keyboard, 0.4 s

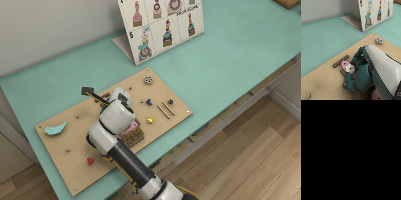R -88 662 414, -42 88 19, 40 -1 92, 18, tips 17 24 107, 17 70 108, 7 44 74, -10 41 64, -21 39 58. Base. Camera 670, 8 83 55, 100 -10 0

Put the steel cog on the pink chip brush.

> d15 r33 w12 z7 thumb -1 -5 0 index -1 3 0 ring 0 -1 2 little 0 0 1
